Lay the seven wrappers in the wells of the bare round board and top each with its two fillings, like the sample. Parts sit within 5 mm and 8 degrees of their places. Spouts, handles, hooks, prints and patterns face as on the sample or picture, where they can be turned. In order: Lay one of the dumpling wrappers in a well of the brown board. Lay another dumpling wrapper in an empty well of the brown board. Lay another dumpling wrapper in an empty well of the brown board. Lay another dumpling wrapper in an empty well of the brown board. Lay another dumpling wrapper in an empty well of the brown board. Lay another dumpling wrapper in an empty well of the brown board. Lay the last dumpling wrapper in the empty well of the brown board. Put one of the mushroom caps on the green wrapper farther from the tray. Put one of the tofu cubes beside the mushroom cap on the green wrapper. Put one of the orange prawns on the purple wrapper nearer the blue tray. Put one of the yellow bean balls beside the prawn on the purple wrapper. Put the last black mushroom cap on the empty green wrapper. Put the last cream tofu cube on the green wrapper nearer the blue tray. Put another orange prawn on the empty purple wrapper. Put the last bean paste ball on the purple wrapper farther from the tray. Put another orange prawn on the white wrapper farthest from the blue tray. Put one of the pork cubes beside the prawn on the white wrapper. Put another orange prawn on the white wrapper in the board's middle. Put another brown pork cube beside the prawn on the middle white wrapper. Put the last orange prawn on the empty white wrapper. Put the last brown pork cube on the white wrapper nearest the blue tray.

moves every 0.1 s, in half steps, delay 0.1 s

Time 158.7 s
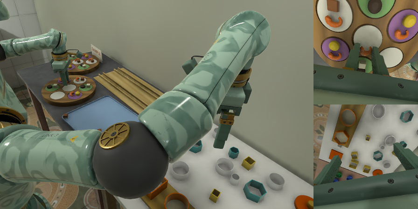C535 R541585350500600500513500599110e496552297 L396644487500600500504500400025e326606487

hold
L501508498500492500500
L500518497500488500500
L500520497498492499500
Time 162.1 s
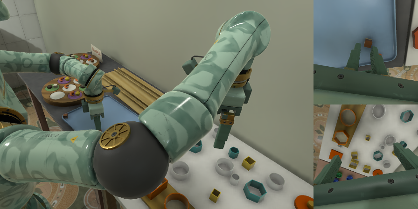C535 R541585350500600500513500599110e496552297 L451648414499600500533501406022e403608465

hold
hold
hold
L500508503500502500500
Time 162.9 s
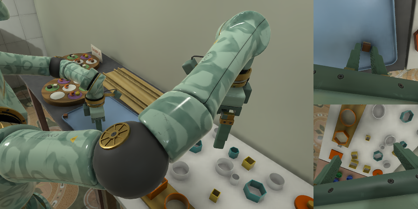C535 R541585350500600500513500599110e496552297 L451652414500600500530500405022e402611464

L498508499
hold
hold
L500498500501502498497
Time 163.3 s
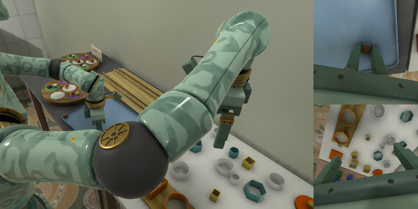C535 R541585350500600500513500599110e496552297 L451653414500600500530500405022e402612464

hold
L498500499500500500500
L498500499500500500497
hold
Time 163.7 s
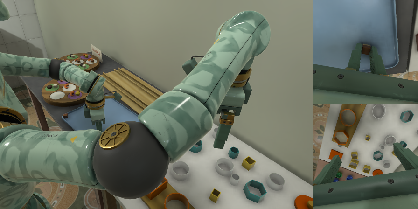C535 R541585350500600500513500599110e496552297 L451653414500600500530500405016e402612464

hold
hold
hold
L499484502498498499497
L499466502497500500509
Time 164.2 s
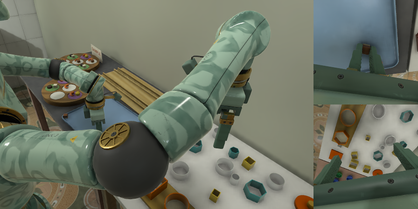C535 R541585350500600500513500599110e496552297 L451652414500600500530500405014e402612464

L494448508499502502497e505462514
L487442518e497456523
L469452541500502500500e473464542
L460470555500504500497
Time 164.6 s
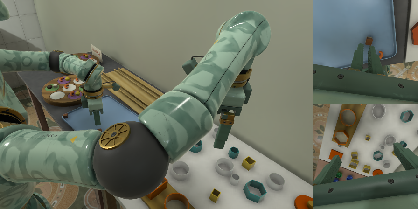C535 R541585350500600500513500599110e496552297 L448641419500600500529500404011e400603470

L474486538
L492496511500502500497
hold
hold
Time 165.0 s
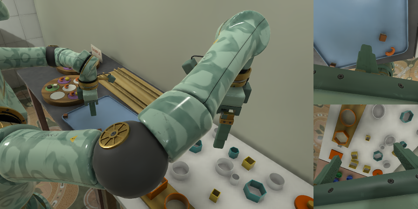C535 R541585350500600500513500599110e496552297 L445640423501600500527499404000e396602474

hold
L513510480500498500522
L526524459500494500500
L530538455502492501500
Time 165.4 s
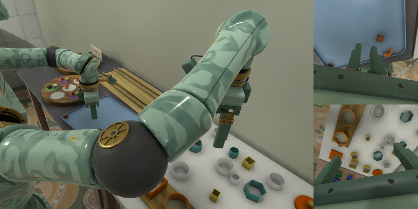C535 R541585350500600500513500599110e496552297 L448642419500600500529499404022e399604470

L525544464
L513530480500496500500
hold
hold
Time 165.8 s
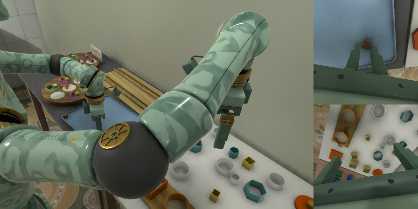C535 R541585350500600500513500599110e496552297 L451649414499600500532500405022e403608465

hold
L500506500500502497500
L500514500
L498518499
L498516499
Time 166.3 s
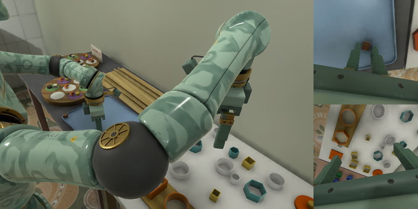C535 R541585350500600500513500599110e496552297 L451651414501600500531499405022e402611465

L500512500
L500508500
hold
hold
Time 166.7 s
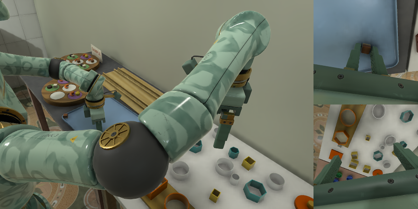C535 R541585350500600500513500599110e496552297 L451653414501600500531500405022e401612465

L498498499500500500497
hold
hold
L500500500500500500497
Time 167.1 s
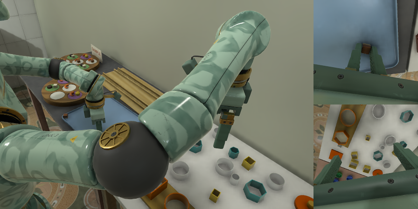C535 R541585350500600500513500599110e496552297 L451653414501600500531500405019e401612465

hold
hold
hold
L498500499500500500497
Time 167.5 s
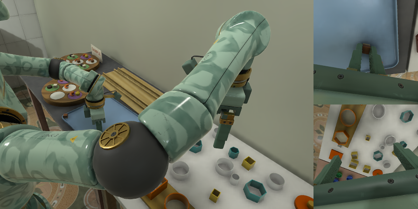C535 R541585350500600500513500599110e496552297 L451653414500600500531500405016e401612465

L498500499500500500496
hold
hold
L500484500e504494501
L499466502e506478505
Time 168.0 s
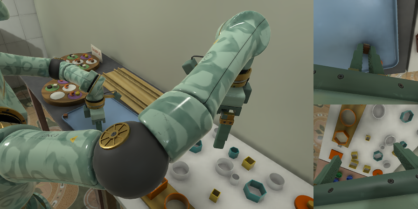C535 R541585350500600500513500599110e496552297 L451653414500600500531500405013e401612465

L494448508500502500500e506460515
L487442518
L469452541500504500500
L454466568500506500500
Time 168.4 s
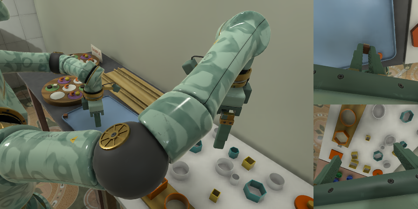C535 R541585350500600500513500599110e496552297 L449642417501600500530500405013e400603471

L443484585500506500500
L438496591500508500500e412508556
L436500594500508503500e404514550
L435500596500508503500
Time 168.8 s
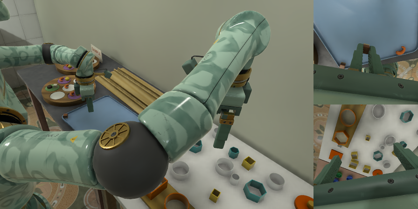C535 R541585350500600500513500599110e496552297 L437639435501600499525499403013e382603483

L435502596502508501500
L435502596500508500500
L435502596500508500500
L433502595502508501500e402508511
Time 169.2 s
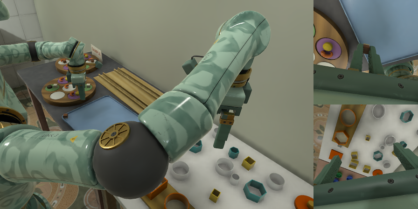C535 R541585350500600500513500599110e496552297 L424639456501600499519499402013e359605490

L435502596502508501500e406508504
L436502594500508503500e413506499
L441506584502508501500e426504494
L450510572502508501500
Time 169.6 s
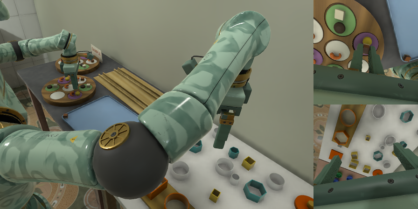C535 R541585350500600500513500599110e496552297 L410640476501600500513499401013e340606490

L462514554
L475514536500502500500
L487508518
L496502505
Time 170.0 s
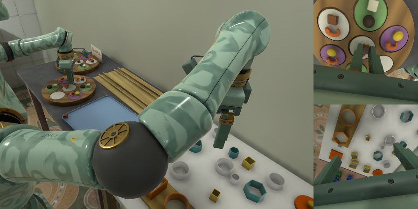C535 R541585350500600500513500599110e496552297 L403642487501600499510499400013e333607488

hold
L500500500
hold
L498508499502502501500
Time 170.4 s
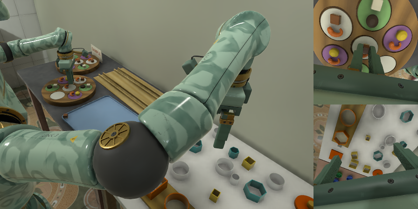C535 R541585350500600500513500599110e496552297 L403643487501600500510500400013e333607488

L497514498502504501500
L497516498
L498516499
L500512500
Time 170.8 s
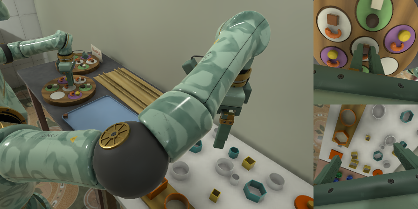C535 R541585350500600500513500599110e496552297 L403646487500600500508500400013e333609487

L500506500500500500509
L498502499
hold
hold
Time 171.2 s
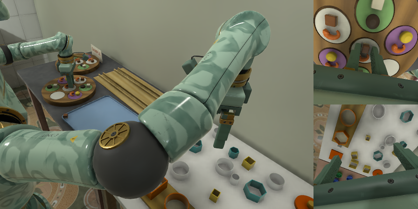C535 R541585350500600500513500599110e496552297 L403647487500600500508500400022e333610487

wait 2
L501484498
L503470492
L513472472500496500500
L527484448500490500515
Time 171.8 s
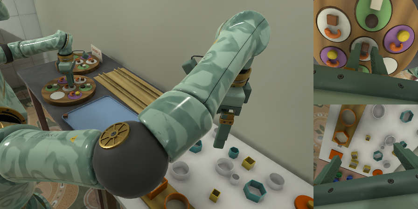C535 R541585350500600500513500599110e496552297 L403643486500600500509500400022e335607488

L538492426500482500500
L545496414500476500500
L550498405498472499500
L551500400498466499500e586500500
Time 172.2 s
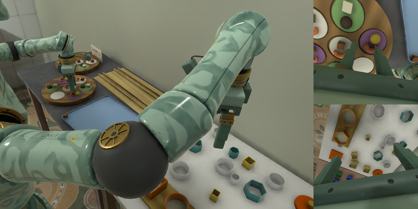C535 R541585350500600500513500599110e496552297 L412642469500600500523500403037e348606490

L551498396500464500500e595496494
L554498396500464500500
L553498397498464499500
L553500397498464499500
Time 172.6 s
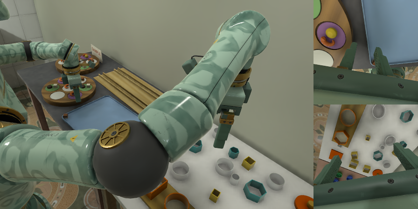C535 R541585350500600500513500599110e496552297 L423642447500600501547500412037e369603488

L553498397498464499500
L553498397500464500500e605486454
L554500396498464499500e601488443
L553502397498464499500e593490437
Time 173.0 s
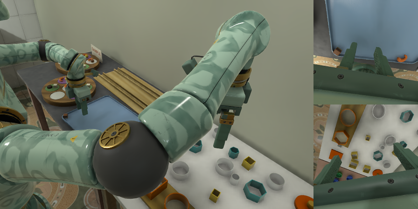C535 R541585350500600500513500599110e496552297 L434642425500600501569501428037e392599478

L546512410498468499500
L540522425500472497500
L528528446500478497500
L518526466498484499500
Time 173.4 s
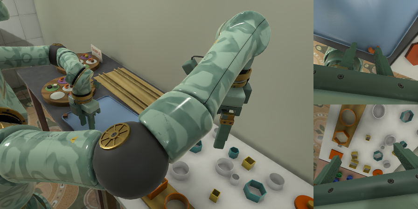C535 R541585350500600500513500599110e496552298 L444645407500600501583501445037e406599466

L509514484
L501504496498496499500
hold
hold
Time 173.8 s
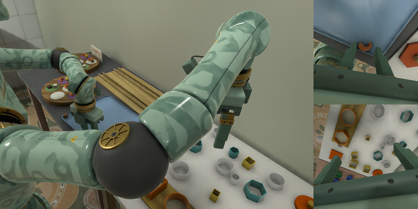C535 R541585350500600500513500599110e496552297 L445648404500600500587500450037e407601464

L502502501500512500500
L503506500500522500500
L501512498500522500500
L500516500500516500500
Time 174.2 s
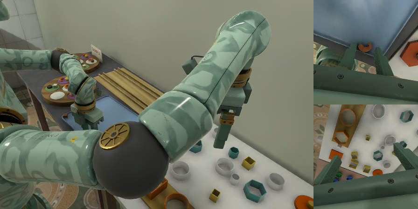C535 R541585350500600500513500599110e496552297 L446649404500600500581500442037e406603463

L499520502
L499520502e492526497
L498516499500494500500
L498510499500486500500
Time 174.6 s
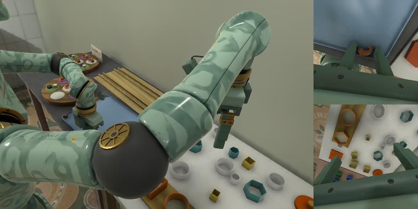C535 R541585350500600500513500599110e496552297 L446654404500600500578500438037e405608463

L498506499500482500500
L499502502500482500500
L499500502500488500500
hold
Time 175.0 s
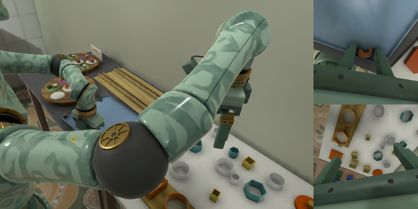C535 R541585350500600500513500599110e496552297 L446655404500600500585500448037e405607463

hold
L498498499500500500497
L500498500500500500496
hold
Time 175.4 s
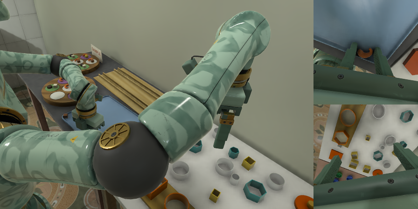C535 R541585350500600500513500599110e496552297 L445655404500600500586500449033e405607463

L498498499501500498497
hold
hold
L500500500
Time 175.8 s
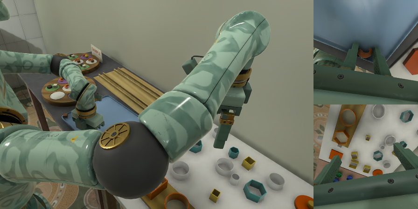C535 R541585350500600500513500599110e496552297 L445655404500600500586500449030e405607463

L500500500500500500497
L500500500500500500496
hold
hold
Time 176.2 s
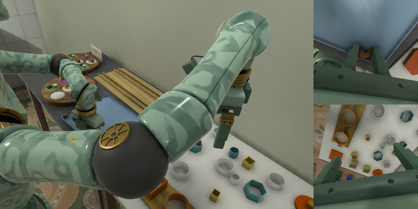C535 R541585350500600500513500599110e496552297 L446655404500600500586500449027e405607463

L504482505
L509462512
L505444526498506499500
L496438542497514500500
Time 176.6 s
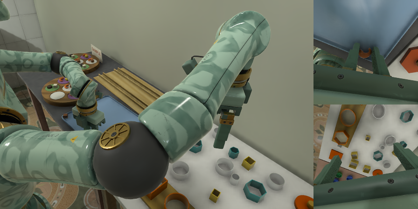C535 R541585350500600500513500599110e496552297 L447650406500600500586500448026e405601465

L475452569499524502500e458478549
L454474590500534500500e430500562
L434490600500544500500e408516568
L423498602502550501500e394522563
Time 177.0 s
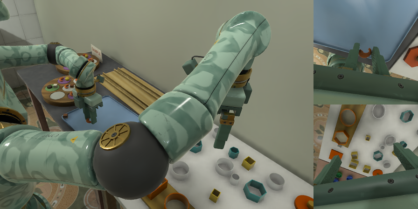C535 R541585350500600500513500599110e496552297 L440641422501600499573499432026e391600478

L415502596502552501500
L408502591502552501500
L403502587502552501500
L401502583500550500500e365518523
